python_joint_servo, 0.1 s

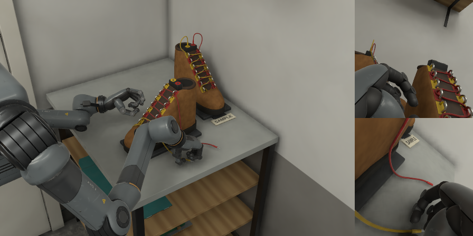R joints 19 22 -36 95 3 -70 47, 600 -123 -1, -1 1 -100, 100 -5 -1, 6, tips 17 30 107, 25 62 109, 6 44 75, -13 40 66. L joints -1 33 -31 100 7 14 72, 570 101 112, 39 -86 -31, -82 -17 -55, 3, tips 17 -32 107, 25 -60 109, 6 -44 75, -13 -40 67. Torso joints 663. Base. Camera -100 -944 951, 51 64 -58, 78 -62 0
right.servo_j([0.336, 0.376, -0.626, 1.651, 0.053, -1.224, 0.826])
right.gripper.move(0.006)
right.move_thumb(0.017, 0.030, 0.107)
right.move_index(0.025, 0.062, 0.109)
right.move_middle(0.006, 0.044, 0.075)
right.move_ring(-0.013, 0.040, 0.066)
left.servo_j([-0.017, 0.583, -0.535, 1.744, 0.120, 0.247, 1.256])
left.gripper.move(0.003)
left.move_thumb(0.017, -0.032, 0.107)
left.move_index(0.025, -0.060, 0.109)
left.move_middle(0.006, -0.044, 0.075)
left.move_ring(-0.013, -0.040, 0.067)
torso.move(0.663)
base.move(0.000, 0.000, 0.000)

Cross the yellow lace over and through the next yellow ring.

right.servo_j([0.337, 0.376, -0.627, 1.649, 0.054, -1.221, 0.825])
right.move_index(0.026, 0.062, 0.109)
right.move_ring(-0.013, 0.040, 0.067)
left.move_thumb(0.017, -0.032, 0.108)
left.move_ring(-0.014, -0.040, 0.066)
